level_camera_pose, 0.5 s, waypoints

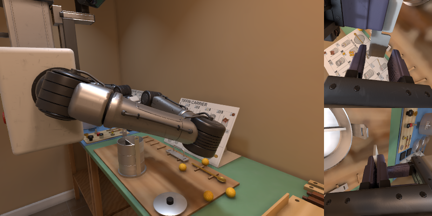R -140 260 881, -54 71 45, -54 -71 46, 3. L -121 252 948, 54 71 -45, -55 70 45, 42. Base. Camera 1331, -1 21 98, 100 3 0
R465565470446571545446429546003 L470563487554571455445570545042 B500500500

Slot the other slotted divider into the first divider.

R464558468449575542444434550001 L454559502533586462409540511042 B500500501
